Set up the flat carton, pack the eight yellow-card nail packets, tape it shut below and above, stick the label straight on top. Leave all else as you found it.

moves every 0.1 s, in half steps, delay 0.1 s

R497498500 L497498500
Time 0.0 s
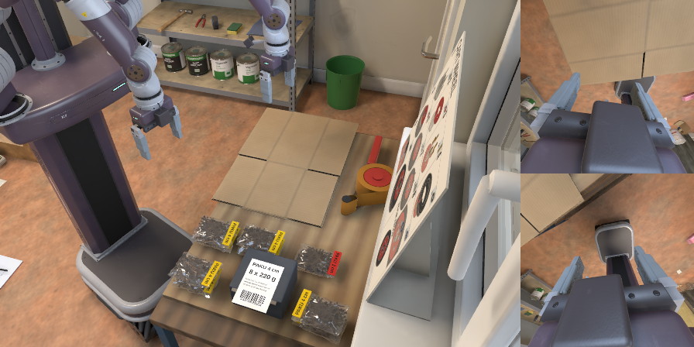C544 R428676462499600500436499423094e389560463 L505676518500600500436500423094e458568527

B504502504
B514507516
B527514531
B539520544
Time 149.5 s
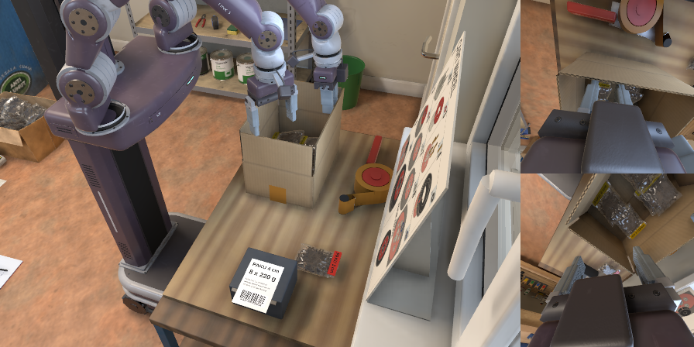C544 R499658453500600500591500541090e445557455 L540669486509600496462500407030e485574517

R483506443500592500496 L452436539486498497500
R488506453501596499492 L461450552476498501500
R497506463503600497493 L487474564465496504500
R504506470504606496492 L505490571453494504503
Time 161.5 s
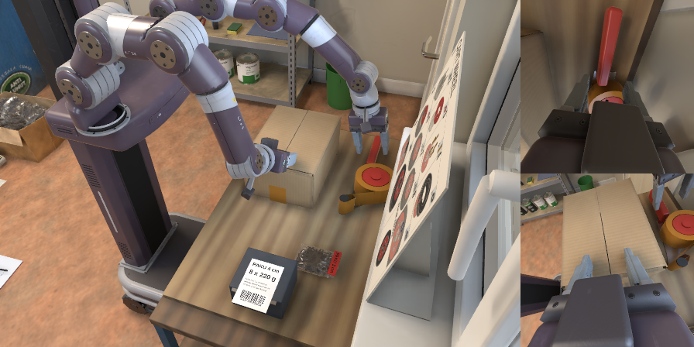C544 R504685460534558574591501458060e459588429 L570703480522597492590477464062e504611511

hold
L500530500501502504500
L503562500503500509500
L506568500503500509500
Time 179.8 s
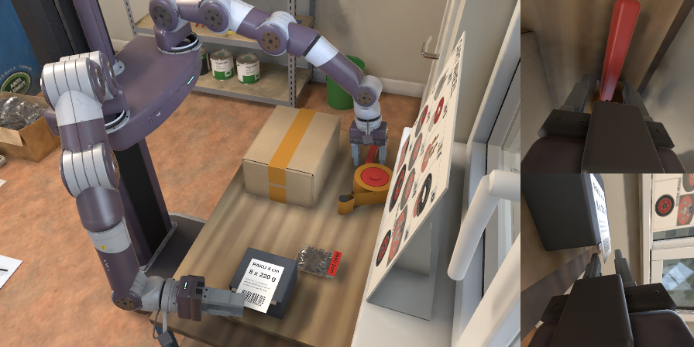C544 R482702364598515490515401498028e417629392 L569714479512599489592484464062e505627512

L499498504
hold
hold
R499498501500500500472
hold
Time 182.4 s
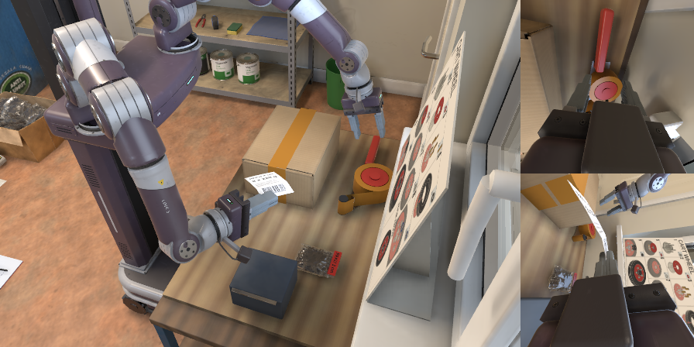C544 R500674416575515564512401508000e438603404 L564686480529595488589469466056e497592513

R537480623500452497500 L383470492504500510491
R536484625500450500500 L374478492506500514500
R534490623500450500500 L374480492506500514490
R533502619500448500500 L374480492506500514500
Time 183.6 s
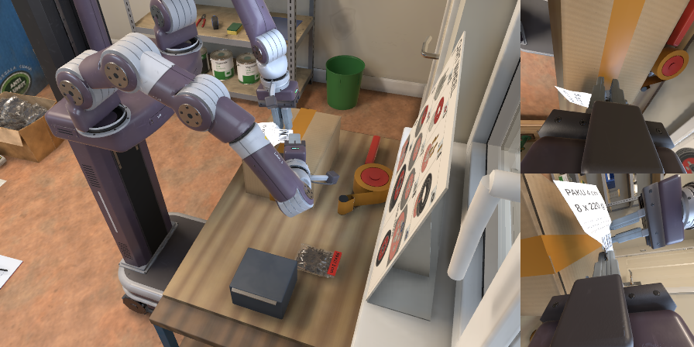C544 R513674463506511599503401510004e466618426 L509675475514599497594485468015e468566510

hold
L506496514
L510490527501504501500
L503478537503506506500
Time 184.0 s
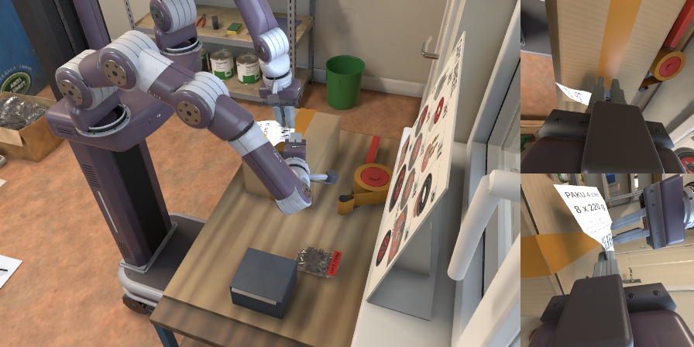C544 R514674464510511599504401511003e466617426 L510675476514599496593485467014e468566511

L491466540503508509500
L481456532501508510500
L473458518500508508500
L479476510
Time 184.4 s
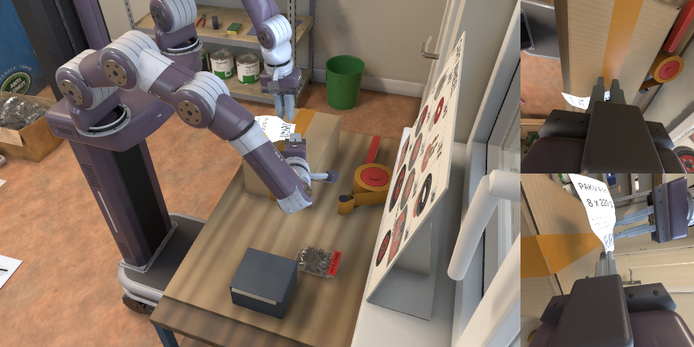C544 R514674464507512599503401511000e466618426 L509669482510599496593489464014e467562516

hold
L499498501501500501500
hold
hold
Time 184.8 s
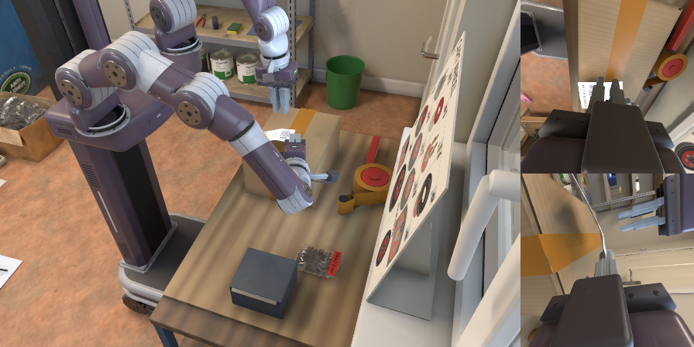C544 R514674464507512599503401512000e466618426 L506666483508600496592491462014e465560518

R511512497500512500500
R524528493500524500500 L494500500
R528534495500526500500 L486512486
R527534499500522500500 L476524470501500499500
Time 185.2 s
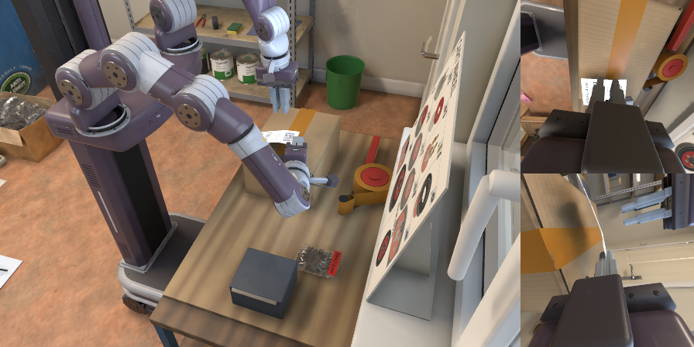C544 R516677463515512598504401511000e465619426 L506667483508600496592492462014e465560518

R525532503500518500500 L475532469
R521530504500514500500 L478536474
R513518504 L486542486
L492544497
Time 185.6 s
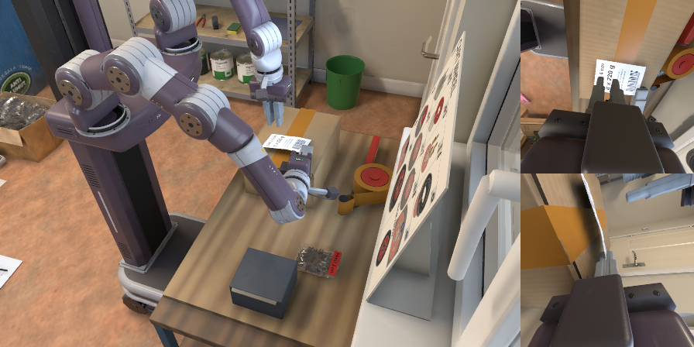C544 R522685463528512595506401511000e466625426 L502673477508600497592491462014e465564512

L496528501
L499508501
hold
hold
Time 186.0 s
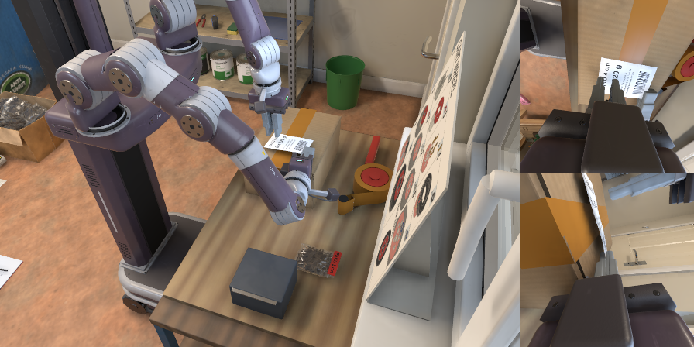C544 R523685463529512595506401511000e466625426 L501680476508600497592491462014e467568509

L499520501
L500540503
L500540503
R499498501500502500510 L499528501
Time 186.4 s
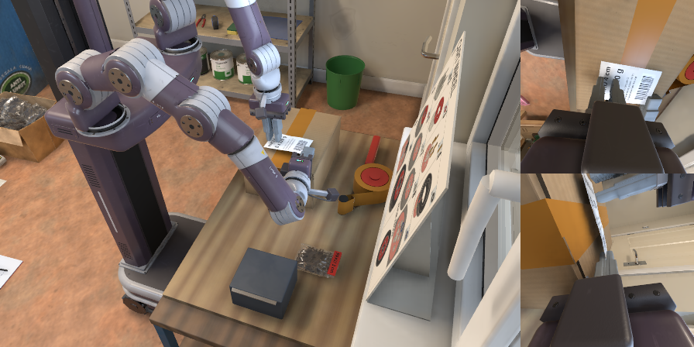C544 R523685463529512595506401511000e466625426 L501685476508600497592492462014e469570507

R499494501500502500509 L497514503
R499494501500500500513 L497510503
R500496500
R499496496
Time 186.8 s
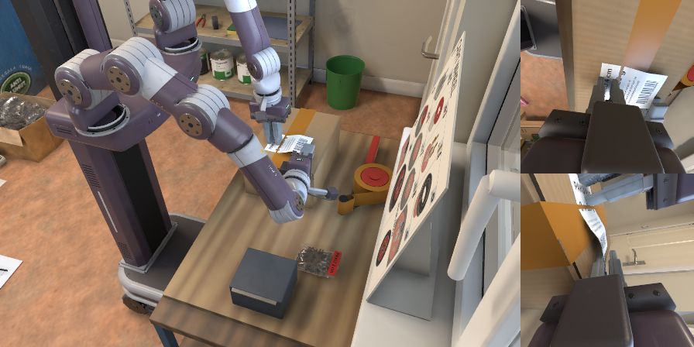C544 R523684464529512595505401510015e466625426 L501687476508600497592491462014e470572506

R493496470
R486494443
R482490428
R481484426500500500510 L499508501
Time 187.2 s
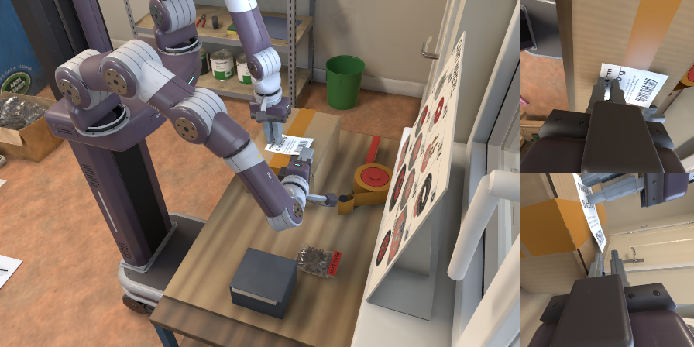C544 R521683456529512595506401510016e464625423 L501687476508600497592491462014e470572506

R478472429 L499494501
R475460432500500500519 L507480499
R471448430 L535482488
R469442435 L558496476
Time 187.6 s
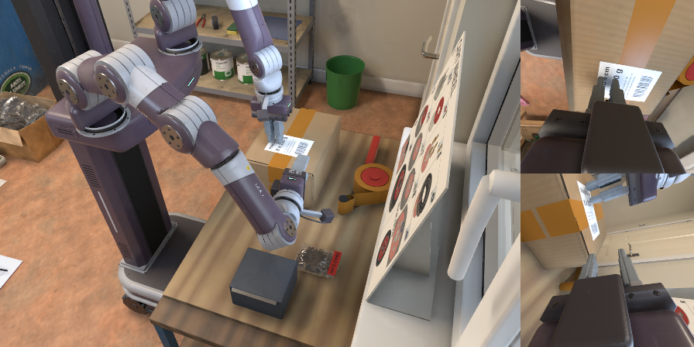C544 R516677440530512595506401510040e460622414 L503685475508600497592491462014e470571507

R481460460 L545514483
R493484487 L520522494
R499496501 L503516503
hold
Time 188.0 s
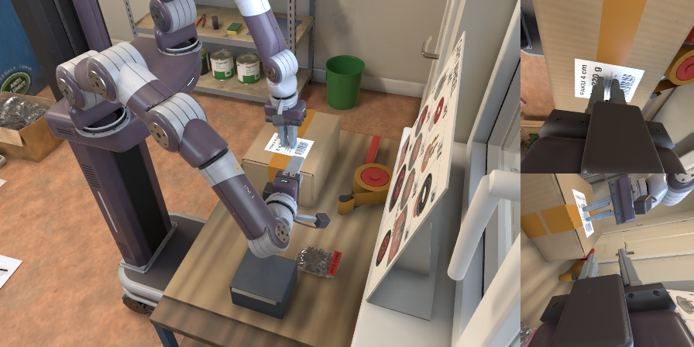C544 R513670432529512595506401510040e456617410 L511687472508600497592492462015e475576505

L500510503
hold
hold
L501510501
L514510497
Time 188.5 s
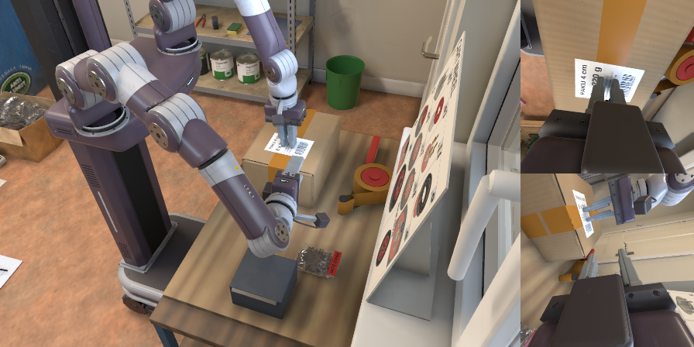C544 R513670432529511595506401510040e457618410 L510687472508600497592492462014e475576505

L527510490
L540510486
L541510488
L544510488
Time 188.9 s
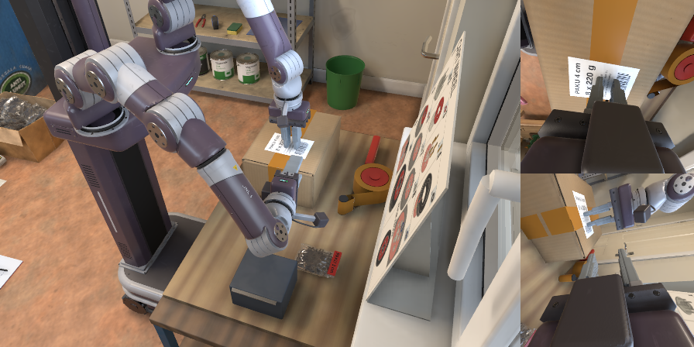C544 R513670432529511595505401510040e456618410 L514687471506600497592493462014e477578504

L544510488
L530510493
hold
L511510500
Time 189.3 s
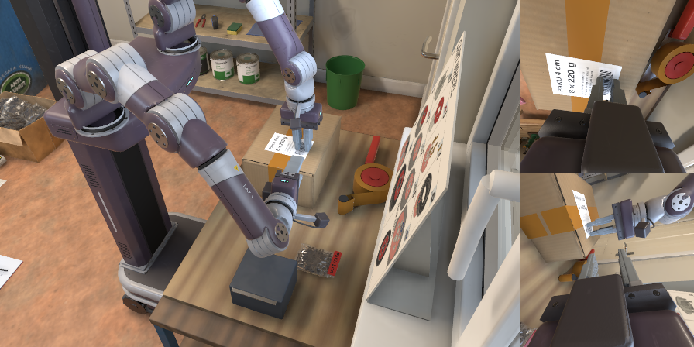C544 R513670432529511595505401510040e457618410 L520687468506600498592494462016e480581503

hold
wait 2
R504500501
R507502501
hold
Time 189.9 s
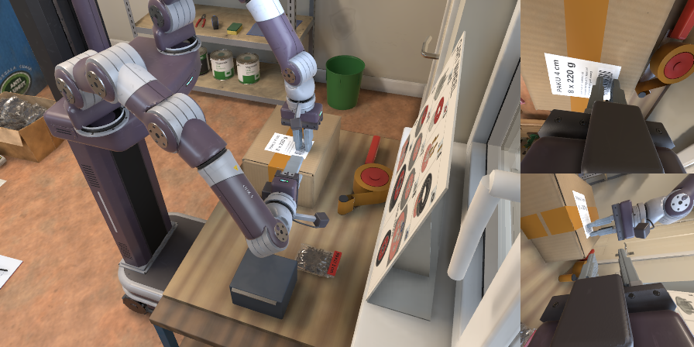C544 R513670432529511595505401510040e457618410 L520687468506600498592493462016e481581503

hold
hold
L506474506
L504438513499500496521
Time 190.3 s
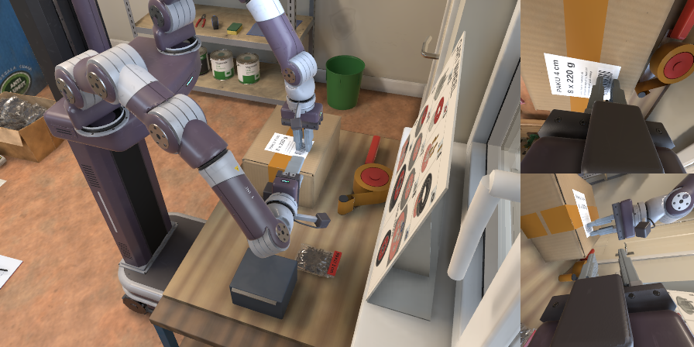C544 R513670432529511595506401510040e457619410 L520687468506600497592493462016e481581503

L507416533
R496496504499500499500 L511408554500500497529
L516406565
R497498503 L519412562
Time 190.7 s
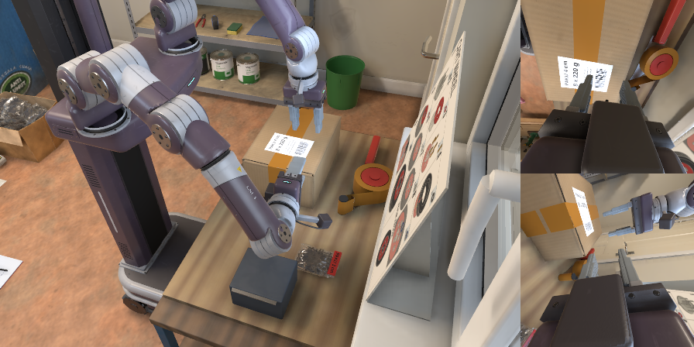C544 R514671432529511595505401510040e457618410 L523672474508600497592491462061e476570510

L511446540
L504480516
hold
hold
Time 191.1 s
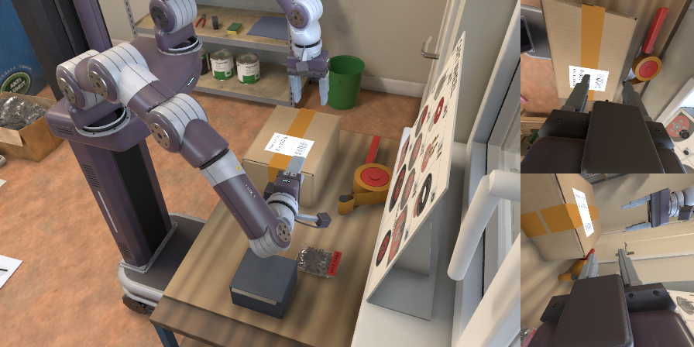C544 R514671432529512595505401511040e457618410 L526660483509600497592491462060e474563517

R497498503
hold
R496498504 L497498503
R493496504
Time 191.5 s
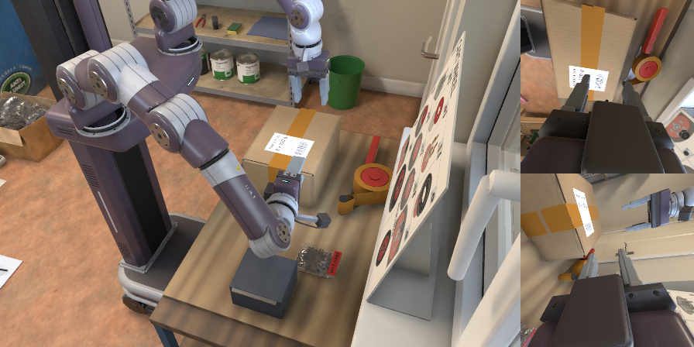C544 R514671432529512595505401511040e457618410 L526660483509600497592491462060e474563517

hold
hold
hold
hold
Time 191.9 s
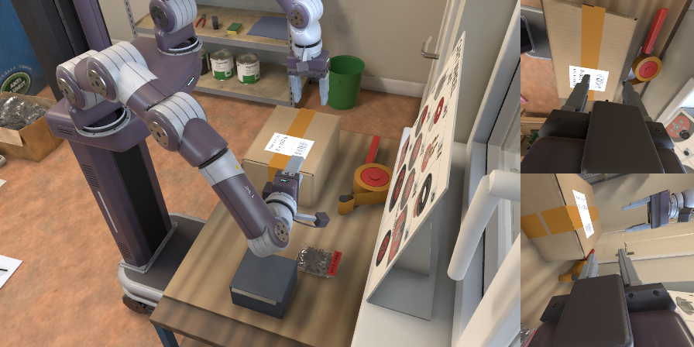C544 R513670432529512595505401511040e456617410 L525660483509600497592491462060e474563517

hold
hold
hold
hold
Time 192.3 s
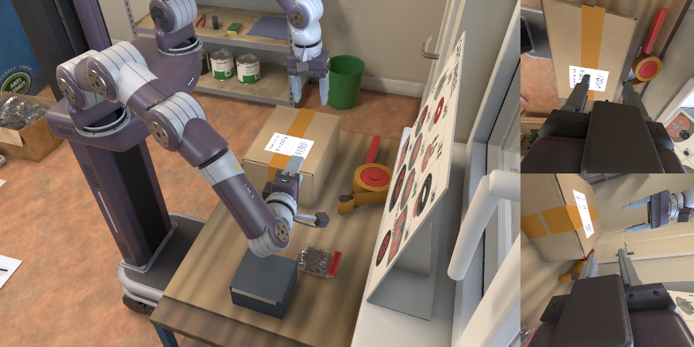C544 R513670432529512595505401511040e456617410 L526660483509600497592491462060e474563517

hold
hold
hold
hold
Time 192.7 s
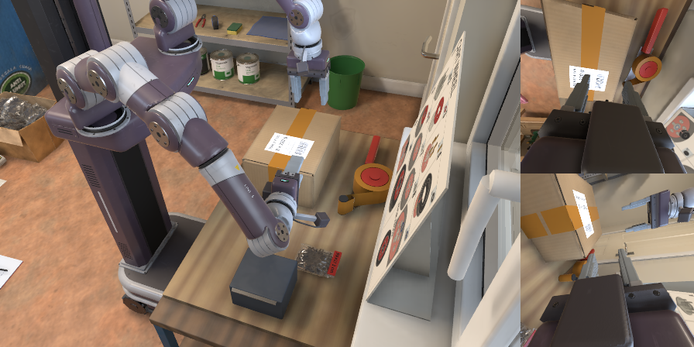C544 R513670432529512595505401511040e456617410 L526660483509600497592491462060e474563517

done
